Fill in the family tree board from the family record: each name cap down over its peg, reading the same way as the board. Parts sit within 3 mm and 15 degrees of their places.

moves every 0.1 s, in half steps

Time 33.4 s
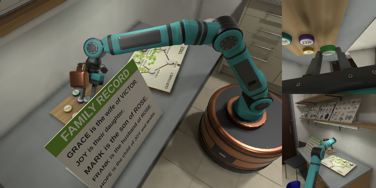C553 R439677378475573437593499462037

R596458594500528502500
R605470595501528502500
R609480592502528499500
R613486590502528499500
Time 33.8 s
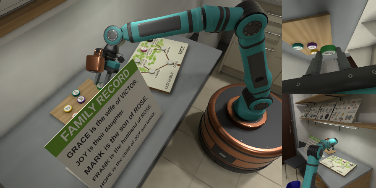C553 R454672393464573441586500448037

R616490588502528499500
R618492586502528499500
R619492585502528499500
R619494584502528499500
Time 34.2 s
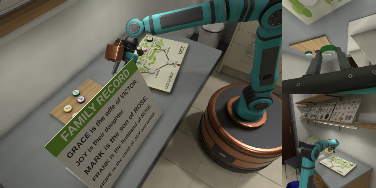C553 R473671407456573448576500435037

R618496584502528499500
R621498582502528499500
R622500581502528499500
R622502578502528499500
